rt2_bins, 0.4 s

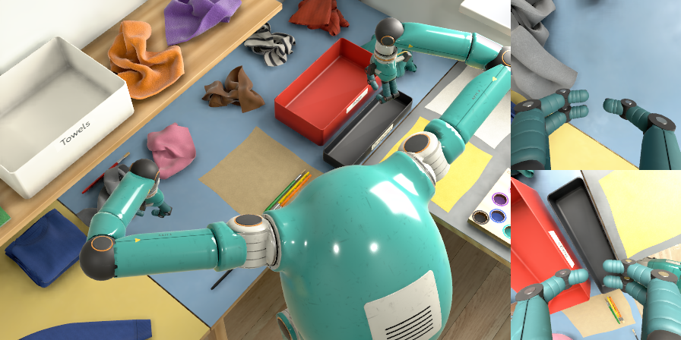R 400 -326 183, 0 1 -100, -100 0 0, 18, tips 0 -18 129, 12 17 130, -12 17 131. L 424 392 59, 16 7 -98, -61 -78 -16, 18, tips 0 18 129, 12 -17 131, -12 -17 131. Base. Camera -578 506 1614, 52 -23 -82, -45 -89 -4

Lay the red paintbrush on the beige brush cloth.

0 128 128 128 128 128 128 218 128 128 128 128 128 128 128 128 128 170 156 127 138 128 79 219 128 128 128 128 128 128 128 128 128 128 128 128
